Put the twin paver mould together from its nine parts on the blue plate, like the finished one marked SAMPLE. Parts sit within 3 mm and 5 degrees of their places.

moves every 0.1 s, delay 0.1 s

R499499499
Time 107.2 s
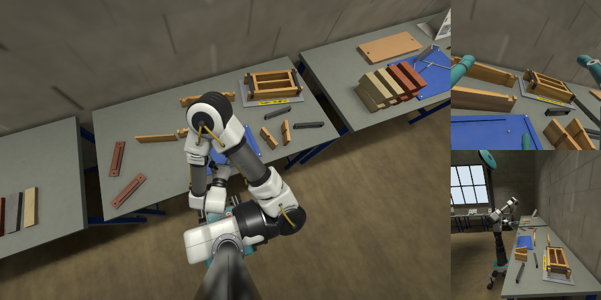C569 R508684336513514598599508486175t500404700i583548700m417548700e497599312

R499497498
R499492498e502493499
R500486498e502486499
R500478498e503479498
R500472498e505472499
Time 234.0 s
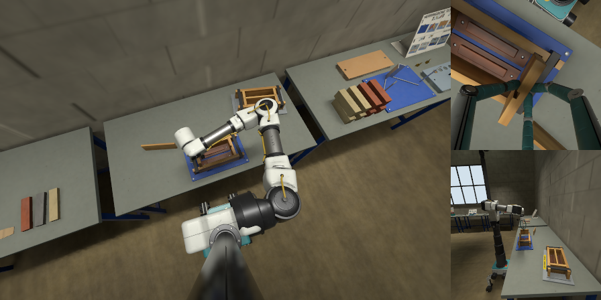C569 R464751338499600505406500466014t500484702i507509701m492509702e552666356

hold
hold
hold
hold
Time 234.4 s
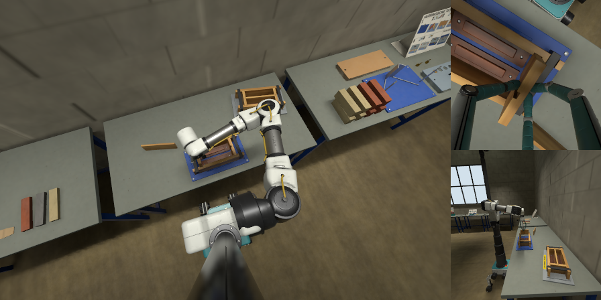C569 R464752338498600505406500466014t500484702i507509701m492509702e553667356

R500504499
R499508499e501501500
R499515499
R499519499
R500522498
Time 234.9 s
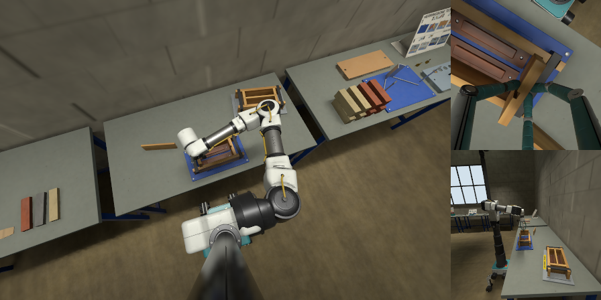C569 R464755338498600505406500466014t500484702i507509701m492509702e553668356

R500523498
R499521498500500501500
R499519499500500502500
R499515498
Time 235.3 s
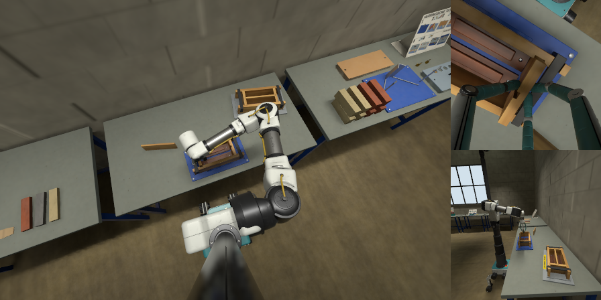C569 R464762338498600505406499466014t500484702i507509701m492509702e553672355

R499512499500500502500
R499509498500500500500
R500509499501500499500
R500508499
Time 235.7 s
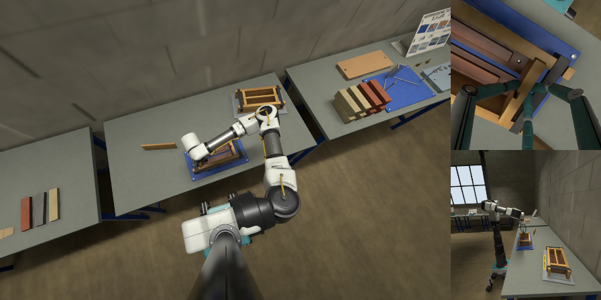C569 R464766338496600504406498466014t500484702i507509701m492509702e553675354

R500507499501500498500
hold
hold
R500501499
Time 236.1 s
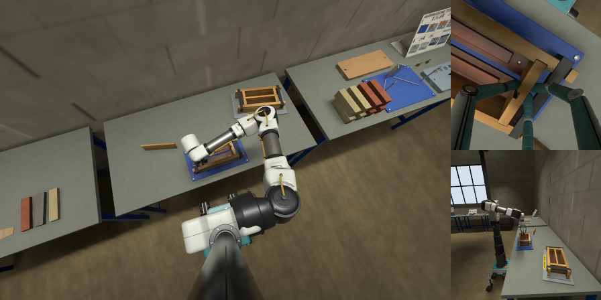C569 R464768338498600505406500466014t500484702i507509701m492509702e552676354

R500501499
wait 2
Rt500492499i509505500m491505500
Rt500495498i507504499m493504499
Rt500495498i507504499m493504499
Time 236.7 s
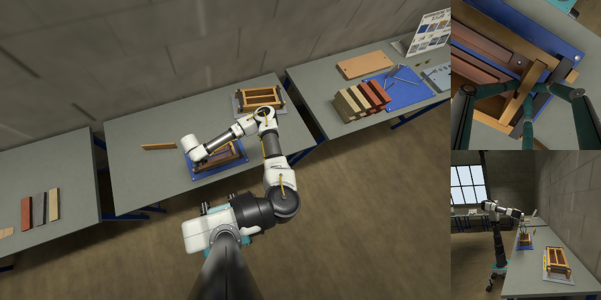C569 R464769338498600505406500466023t500479700i511511700m487512701e552676354

Rt500491500i509506500m492506499
Rt500493501i512508502m490508501
Ri513509504m491509503
hold
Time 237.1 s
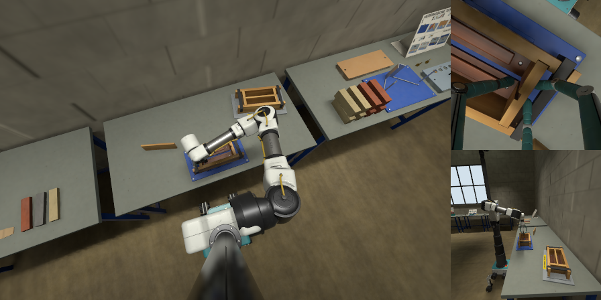C569 R464769339498600505406500466038t500472700i518514700m480515701e552676354

hold
hold
R496488497t500505499i497495498m503494498
R495475497i493493497m507492497
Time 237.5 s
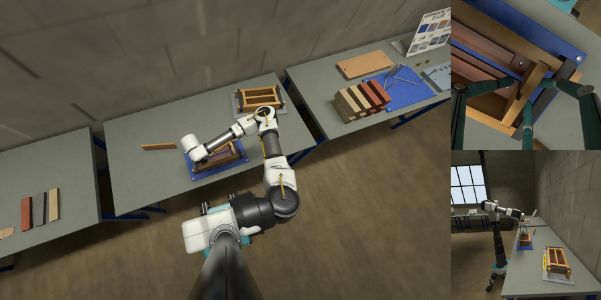C569 R464768338498600505406500466040t500473700i521515702m478515702e551675354

R491462500498505500500t500508497i488490495m513490495
R487459505496510499500t500503500i501499499m501499499
R481468509493516498500m496502501
R475481511492519498500e480492501
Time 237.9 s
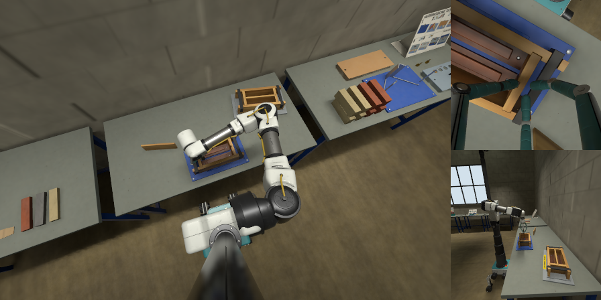C569 R461757340499600502403500474027t500479699i517510699m484510699e550670356

R472493512491522498500i502501501e477499499
R470498512490523499500e477503498
R471499513490523499500
R472500513490523500500
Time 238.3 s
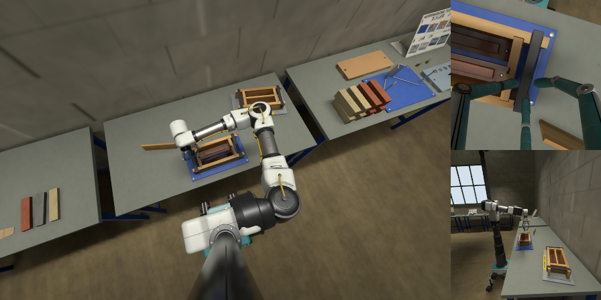C569 R452756343500600491400500498030t500479700i519511700m482510700e543670355

R472500513490523501500
R472500513491524502500
R472500512491524502500
R472500513491523503500
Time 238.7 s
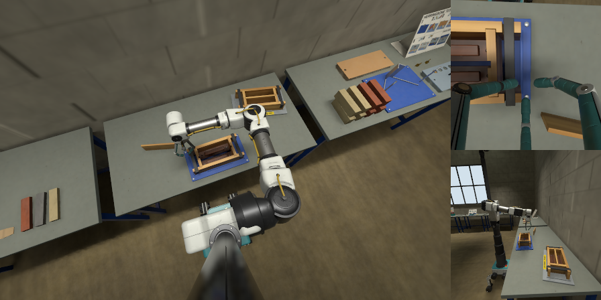C569 R444756347496598481403500524030t500479700i519511700m482510700e538673354

R473500512491523504500
R473500513491523504500
R474501512492523505500
R473501512492523505500
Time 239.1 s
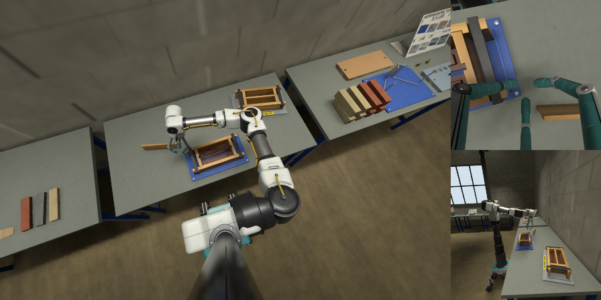C569 R435756351486595473412500547030t500479700i519511700m482510700e534677352

R473501511492524506500e497509497
R473500512492524507500
R474501511493524507500
R474500511494523508500
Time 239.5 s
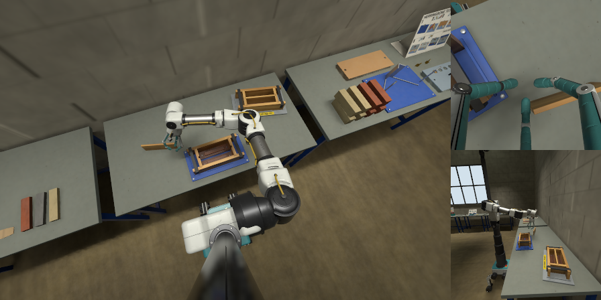C569 R425756354472591470427500568030t500479700i519511700m482510700e533680351

R474501511494523508500
R474501510494523508500
R474501510495524509500
R474501510495524509500
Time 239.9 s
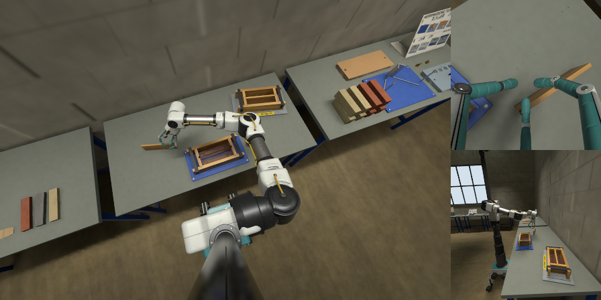C569 R416756358458587473446500584030t500479700i519511700m482510700e534684350

R474501509496524509500
R474501509497523510500
R473501508498523510500e504516494
R473501508498523510500e503517493
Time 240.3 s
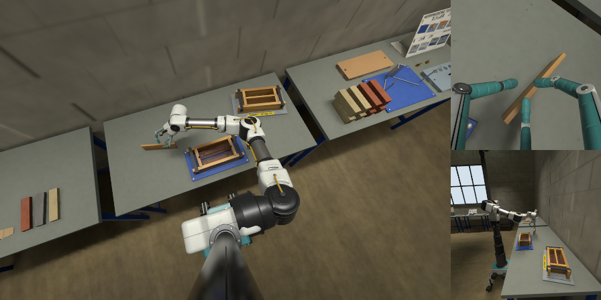C569 R407757362444581482470500595030t500479700i519511700m482510700e536689348

R475501507498522509500e501516493
R478501505499519508500
R485500503500513506500
hold
